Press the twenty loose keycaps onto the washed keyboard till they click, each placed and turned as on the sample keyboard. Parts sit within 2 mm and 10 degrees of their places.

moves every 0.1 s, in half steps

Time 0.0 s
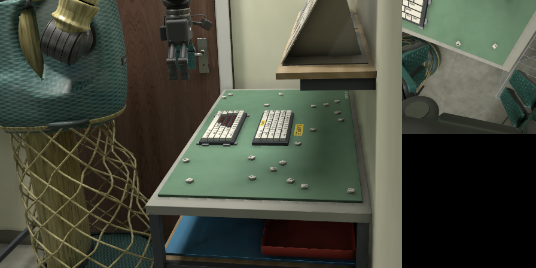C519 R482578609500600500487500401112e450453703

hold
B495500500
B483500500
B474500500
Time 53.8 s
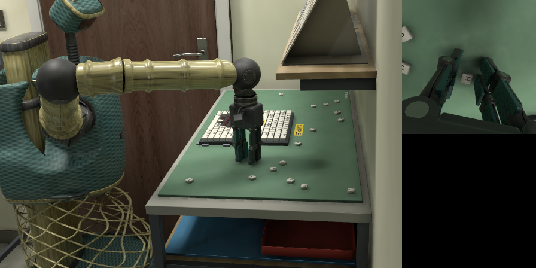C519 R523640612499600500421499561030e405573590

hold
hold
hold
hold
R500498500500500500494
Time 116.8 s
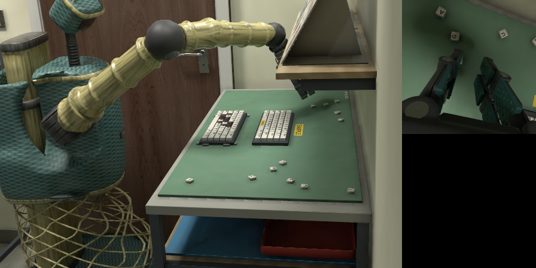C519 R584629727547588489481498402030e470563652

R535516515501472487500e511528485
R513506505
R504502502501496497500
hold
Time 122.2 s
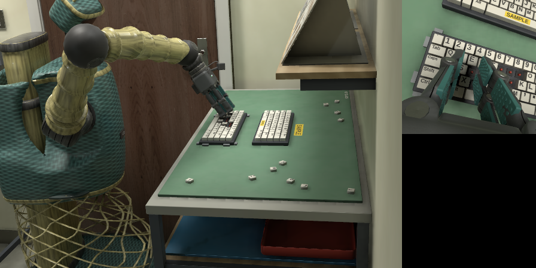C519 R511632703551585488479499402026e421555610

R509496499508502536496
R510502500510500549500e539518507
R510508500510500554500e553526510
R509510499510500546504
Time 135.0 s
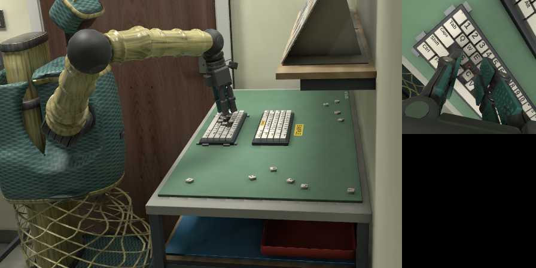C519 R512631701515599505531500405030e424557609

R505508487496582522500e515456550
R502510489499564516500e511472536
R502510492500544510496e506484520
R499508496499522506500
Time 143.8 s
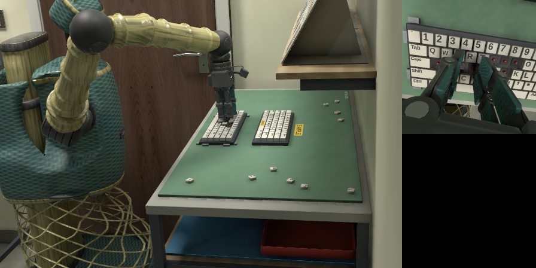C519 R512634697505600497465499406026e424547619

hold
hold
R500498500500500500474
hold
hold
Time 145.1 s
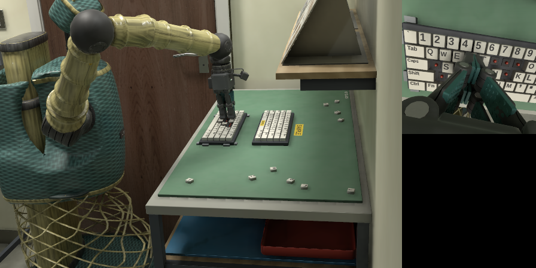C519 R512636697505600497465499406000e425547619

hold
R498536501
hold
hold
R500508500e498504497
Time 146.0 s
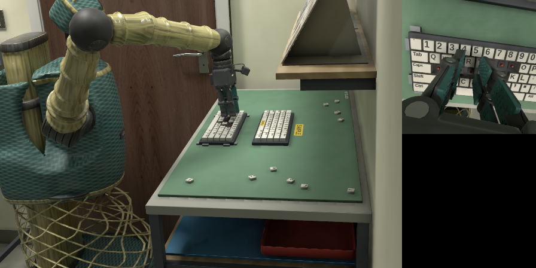C519 R516631696510599494462499407031e424545621

R592490493485520464500e516464555
R608494491480524460500e530460572
R611494492477524460500e537458589
R612494493474524459500e543460601
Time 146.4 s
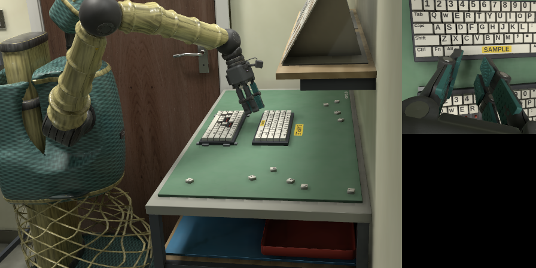C519 R537630694534591477447498415030e430537636

R614496492474524459500e551468613
R615496494474522462500e560476619
R616496495473522465500e568492620
R618496494476518473500e574510604
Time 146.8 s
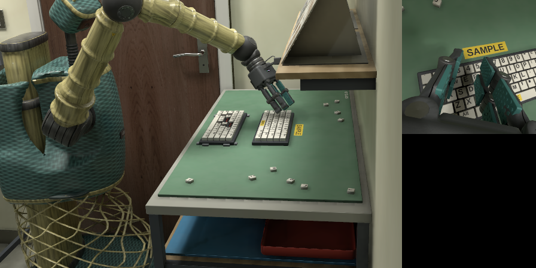C519 R562629692550573454433499426030e443533660

R618498492482512481500e576528582
R620498488489506488500e572542552
R621500489e573554532
R611508489e569558523
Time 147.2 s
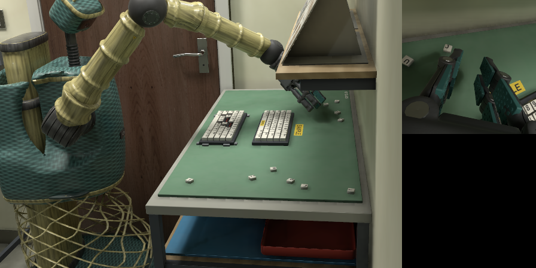C519 R588628690553565445429498430030e459541672

R597516489e561556518
R568514492e543542514
R539510497e525526507
R516504499
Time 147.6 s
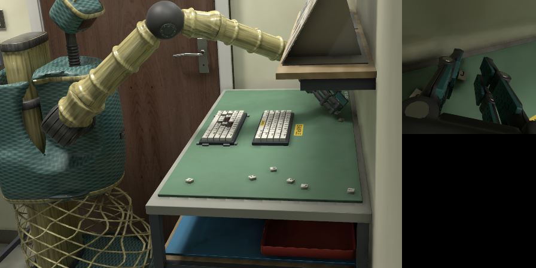C519 R603631688553564445429498430030e469551675

hold
hold
hold
R504506495
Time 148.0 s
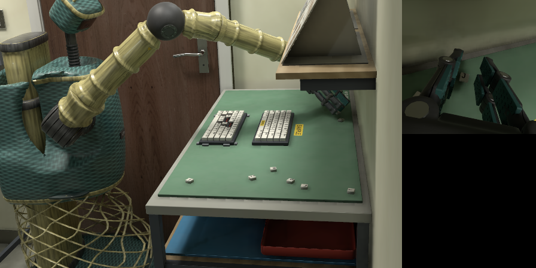C519 R604631688554564445429499429030e469551675

R510514490
R513522486
R510522490
R505516494
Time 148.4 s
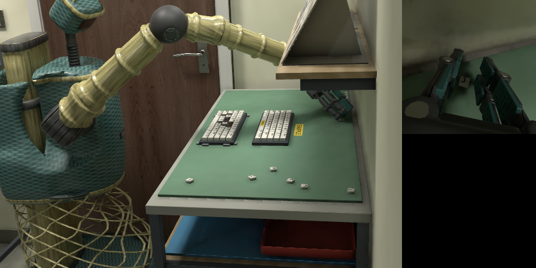C519 R606636686554564445429499429030e471554675

R502510499
hold
hold
R498498501500500500481
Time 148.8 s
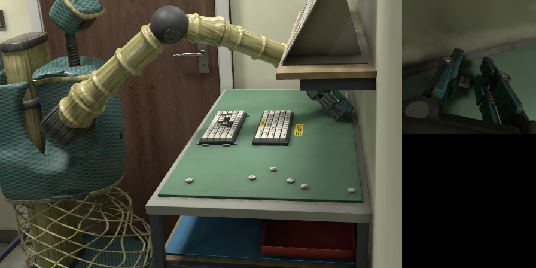C519 R606636686554564445429499429030e472554675

hold
hold
R500500500
hold
R500500500500500500494
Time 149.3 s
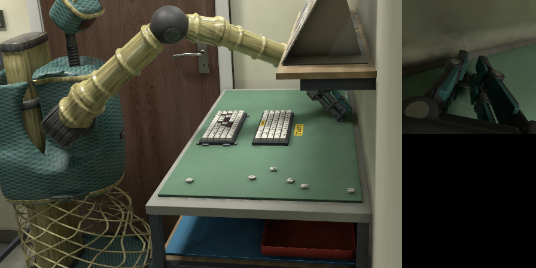C519 R606636685554564445429499429015e472554675

R500502500
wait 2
R498486501
R493470500500498500500e486486487
R468452500500494500500e465466473
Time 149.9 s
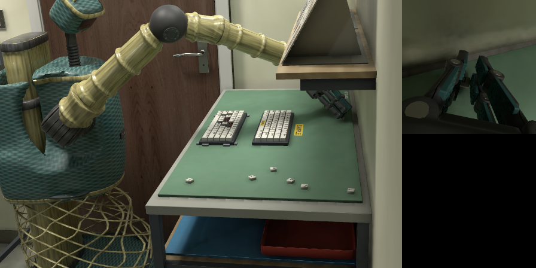C519 R606634686554564445430499429015e470553674

R441448495500488500500e441448460
R413448494500484500500e419436449
R396456494500482500500e406434441
R387470495501482502500e404442438
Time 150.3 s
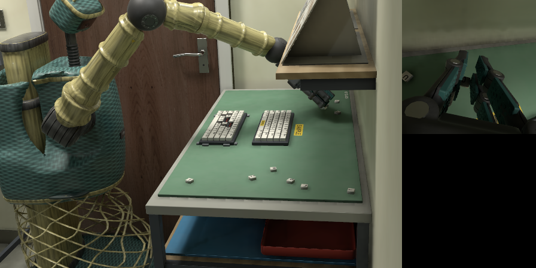C519 R588623685560563451438499422015e454540664

R385484495501482502500e405452437
R386496493501482502500e408462437
R386500493501482502500e409470439
R386500493499484503500e408478437
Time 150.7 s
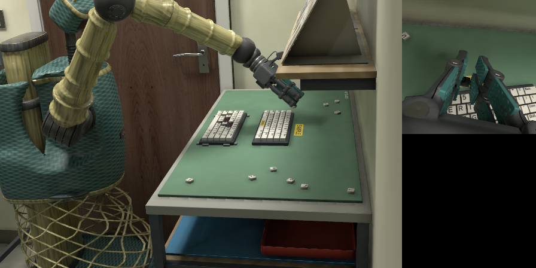C519 R567621684566564460448499415015e433531651

R385500495499482503500e407484435
R387502495501482502500e405490437
R386502493501482502500e404496435
R386506493499482503500e403504433
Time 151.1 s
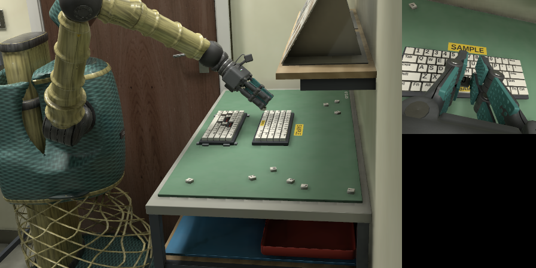C519 R539621683571564470462499408015e412528637

R386510493499482503500e405512432
R392522494501482502500
R402530495501484502500
R424534496500488500500e457544430
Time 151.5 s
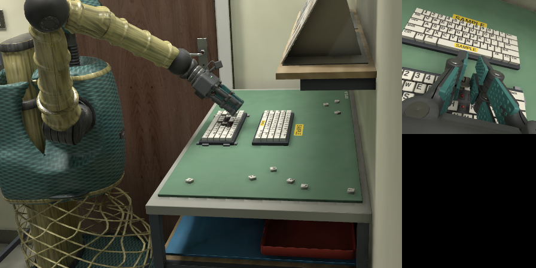C519 R518625682574564479473499404015e393532623

R450532498498492501500e486556427
R479530498499496503500e509548446
R493522500501498502500e517536464
R499514503e516528474
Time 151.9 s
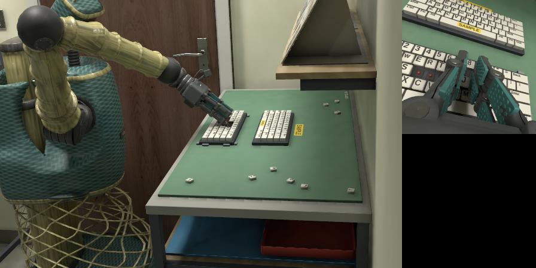C519 R509631682574565483478499402015e393542611

R500508500e512522479
Re506514488
hold
hold
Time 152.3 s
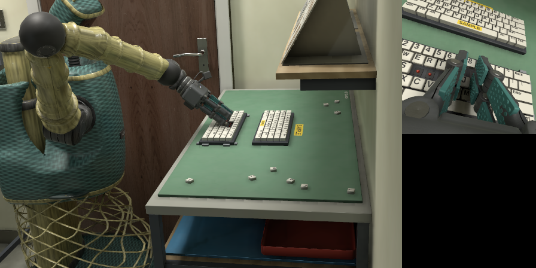C519 R509632681574565483479499402015e394545608

R501500502500500500510
hold
R500500500
hold
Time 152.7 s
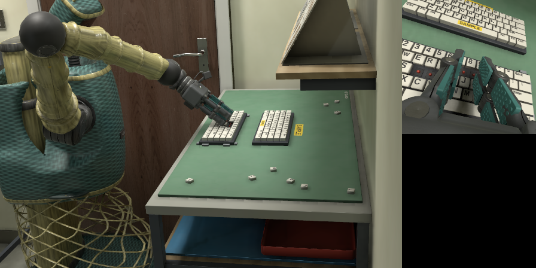C519 R509632681574565483479499402025e394545608

R500498500499500503500e501504497
R503492501501500504500e502510492
R506488498504500517500e508524480
R511492498506500537496e531546467
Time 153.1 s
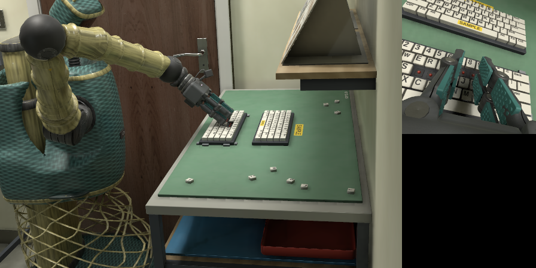C519 R509631681570569484478499402026e395548606

R515500497511500555500e557558466
R517506496514500566500e569540487
R513508498514500566500e571514512
R509510503514500563500e572504523
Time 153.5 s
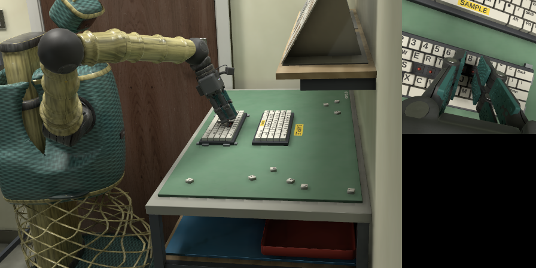C519 R512631680539592490479499402022e408556603

R509512503511500551504e564506522
R507510500507500534500
R502506499502500518500
R500500500502500506500
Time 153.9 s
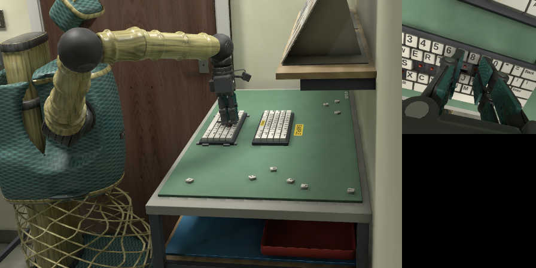C519 R513634680507600498479499402026e418557606

hold
hold
hold
hold
hold
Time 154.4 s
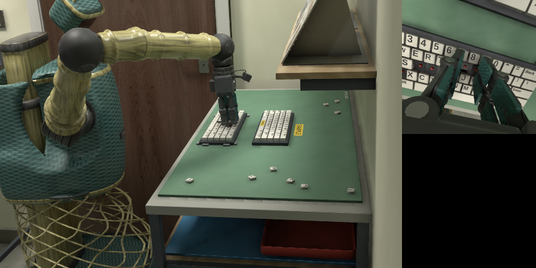C519 R513634680506600498479499402026e418557606

R501500502500500500474
hold
hold
hold
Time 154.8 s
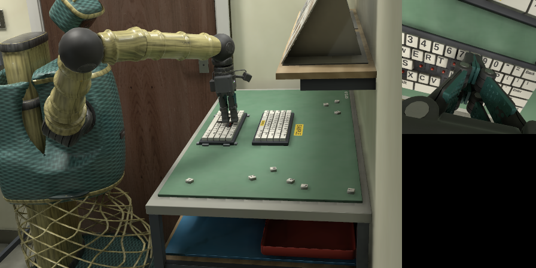C519 R514634681506600498479499402000e418557606

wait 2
R498502501
R498510501
R498516501
R501522502
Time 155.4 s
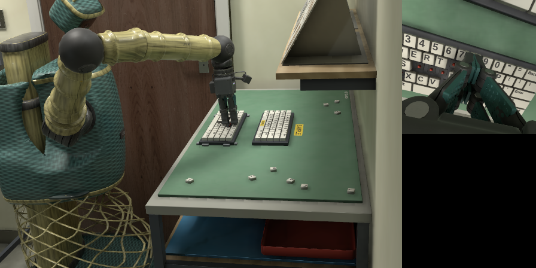C519 R513636681506600498479499402000e418557606

R501524502
R501532502
R500536500
hold
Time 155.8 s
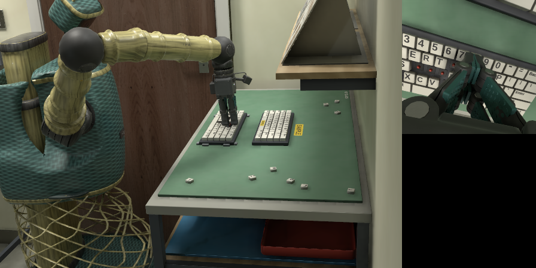C519 R513636681505600498479499402000e419557607

hold
R500504500e498504497
R501474497498500497524e489496498
R504450485498502494500
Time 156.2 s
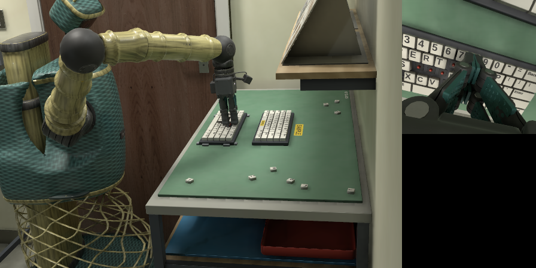C519 R514634680505600498479499402001e418557606

R509442467500504493500
R522454434498508489500
R534470401496512488500e463520467
R537482385495514486500e463532460
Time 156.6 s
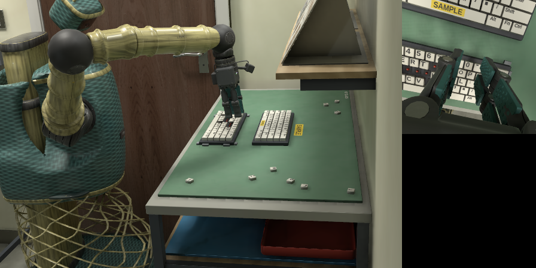C519 R518624667512599496474499404030e411558602

R538492379494514485500e466534461
R538496379493514483500e469532466
R540496378493514483500e471532469
R540498378493514486500e476530473
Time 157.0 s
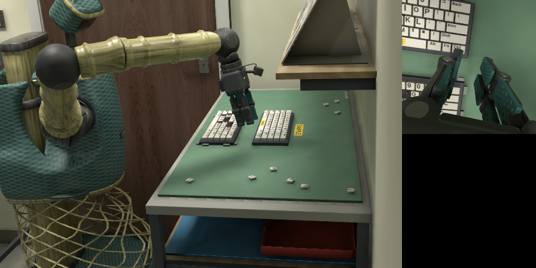C519 R526623640523597491464500407030e404565594

R539498381493514486500e481528476
R539498381491514484500e484526480
R538496379491514484500e486524483
R538496379490514485500e493522486
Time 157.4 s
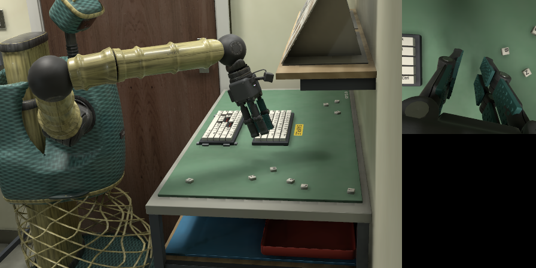C519 R534623614531594484455500411030e400571590

R539500381490514485500e495522486
R539512381490514485500e501524487
R538524382490514485500e504526488
R536536390490514485500e506526488
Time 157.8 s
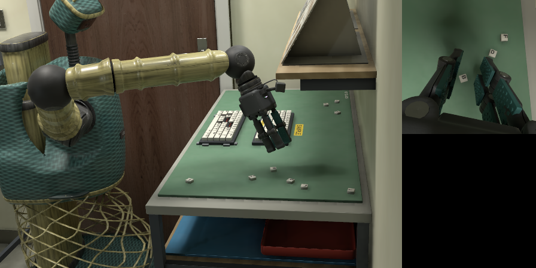C519 R541624591538589475447499415030e401577587

R532540405491512487500e508524490
R521528435493508490500e507518493
R511516463494506495500
R505504487
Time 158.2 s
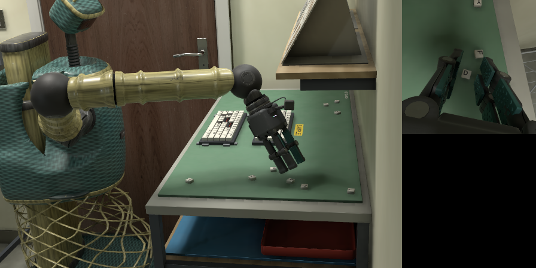C519 R547632573542585468440499420030e402580586

hold
R499500503
R498500501
R500500500
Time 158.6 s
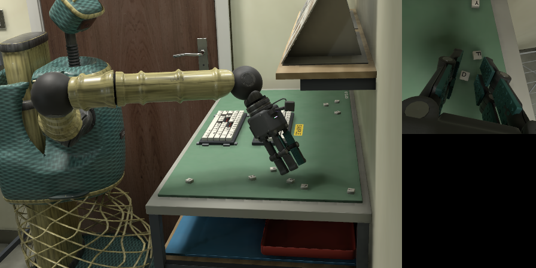C519 R547632572542584467440498420030e402580586

R503506498
R507514495
R508520494
R509522496
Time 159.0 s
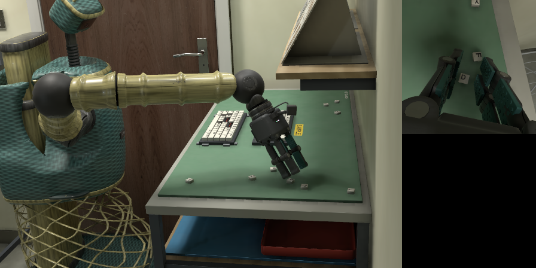C519 R548634571542584467440498420030e404581586

R506516498
R501508502
R498502501
hold
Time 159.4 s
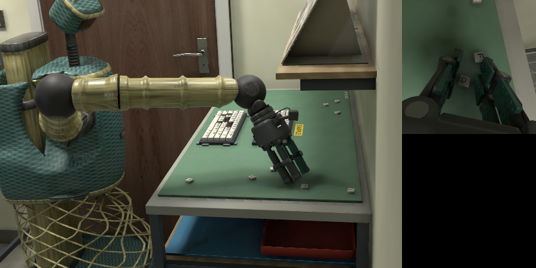C519 R549638571542584467440498420030e404581586

R500500500500502500481
hold
R499498503
hold
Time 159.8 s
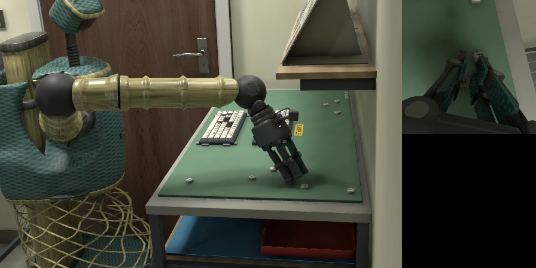C519 R549638571542584466439498421016e404581586

hold
R501500502500500500494
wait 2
R498500501
hold
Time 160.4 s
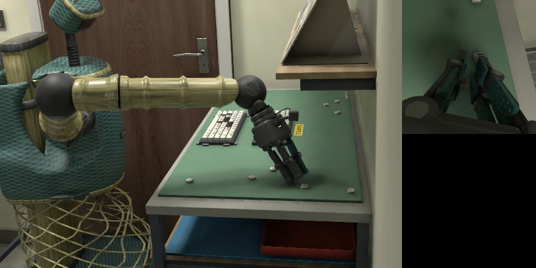C519 R549638571542584466439499421015e405581586

hold
R499484503
R498468508500498500500e493496500
R491452533500496500500e488492501
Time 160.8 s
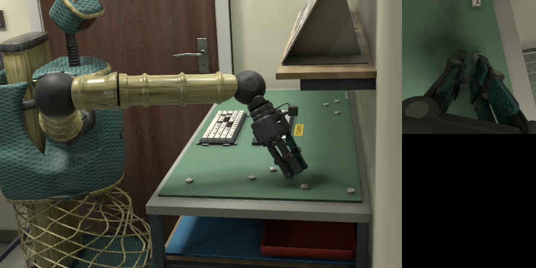C519 R548634572542584467440499420015e404581586

R484446557500494500500
R477446584500492500500
R474454603500490500500e480476506
R471470610500490500500e482482505
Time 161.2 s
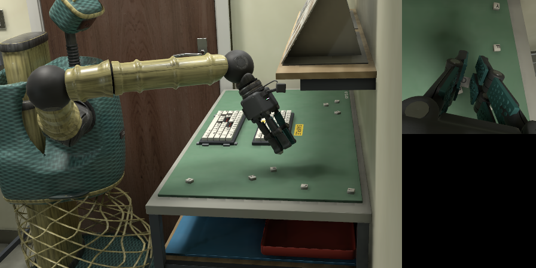C519 R544623591545584469445499416015e400576587

R471486610500490500500e486484505
R471494610501488502500e489484505
R470498611501488502500e493484507
R470500611501490502500e497482509
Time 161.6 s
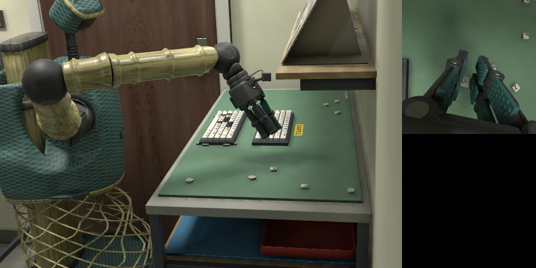C519 R537622614547584472452498412015e397572589

R470502611501490502500e501480512
R471500613503488501500e503476515
R472500611503488501500e507474517
R471500610501490502500e512472521
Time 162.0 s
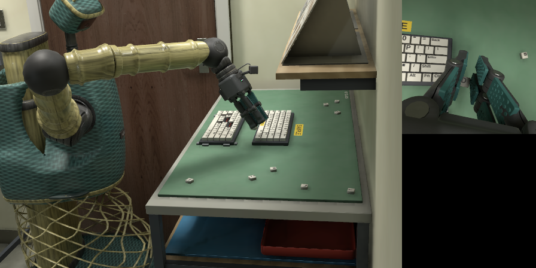C519 R531622638549584477459499409015e398567592

R470502611501490502500e514470524
R471500613500488500500e515468526
R471498613500488500500e519464531
R470500611501488502500e523464533
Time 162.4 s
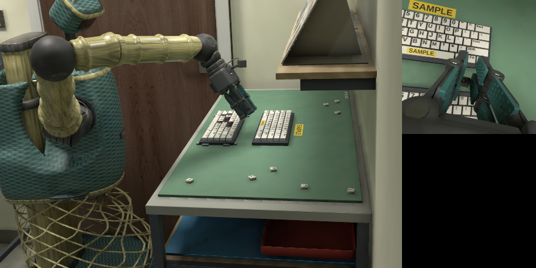C519 R525622662551584480466498406015e402560598

R470502611503488501500e523462537
R471506610503490501500e527462540
R471510610501490502500e532464543
R473520606501490502500e535466544
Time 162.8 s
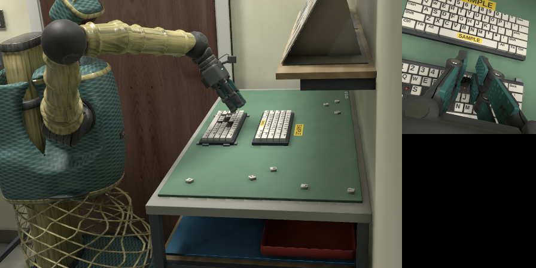C519 R519624685552584484473498404015e408551607

R475530597502490499500e537470543
R481534574502490499500e533480533
R487532548e526492521
R493528525501496502500
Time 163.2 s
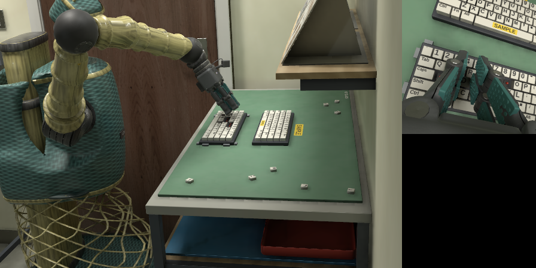C519 R515630699553584487478499402015e415546615

R498522508501498502500
R501514502
hold
R500502500
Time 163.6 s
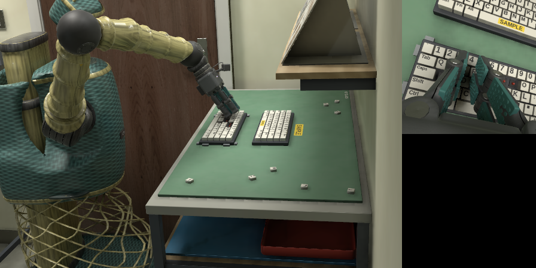C519 R515633700553584488479499402015e416546615

hold
hold
R501488502
R499476503
R501468504
